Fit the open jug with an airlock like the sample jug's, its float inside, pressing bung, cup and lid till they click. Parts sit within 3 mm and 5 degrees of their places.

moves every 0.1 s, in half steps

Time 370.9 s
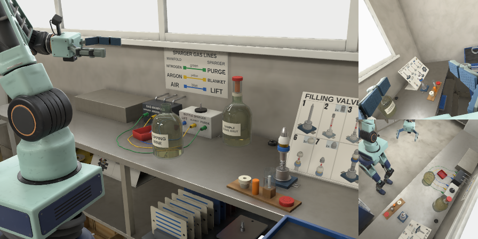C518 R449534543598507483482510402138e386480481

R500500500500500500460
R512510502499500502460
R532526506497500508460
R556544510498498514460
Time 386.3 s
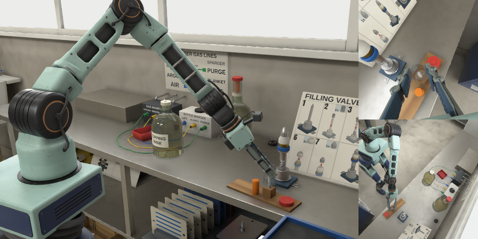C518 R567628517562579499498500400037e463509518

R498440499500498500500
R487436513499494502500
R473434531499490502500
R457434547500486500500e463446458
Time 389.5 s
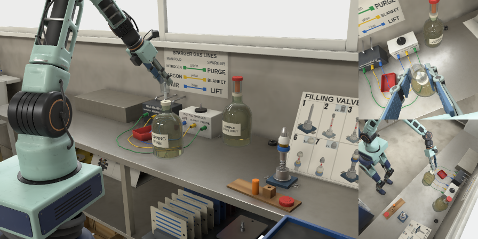C518 R483576612546579540566500424037e435484504

R498518499
R497524501
R497524501
R500516500
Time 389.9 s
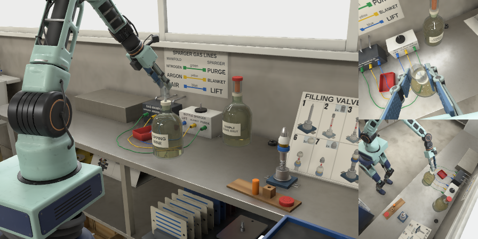C518 R483581612546579540566500424037e435485506

hold
hold
R500512500
R500526500
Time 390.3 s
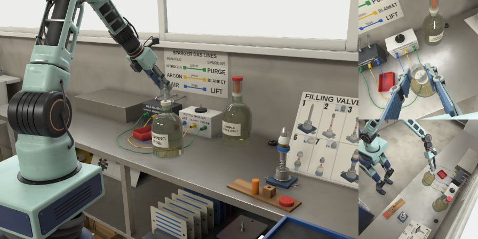C518 R483583612546579540565500424037e435485507

R500534500
R498534499
R498538499
R498550499
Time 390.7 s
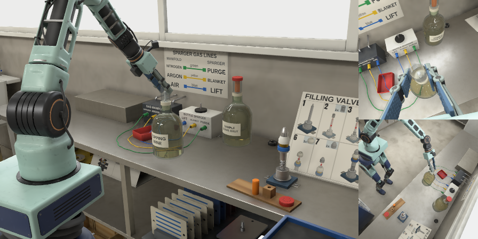C518 R483585612548577542565501424037e434486508

R497550501
R497546501494500504490
R497540501494500504490
R497536501494500504490
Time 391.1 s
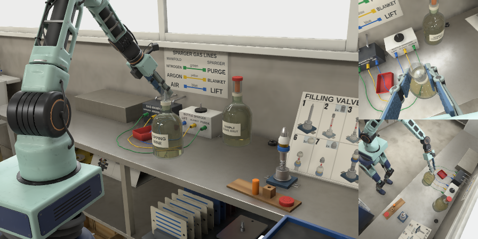C518 R483587612548577542565500424037e434487509

hold
hold
hold
R497522501
R497510501
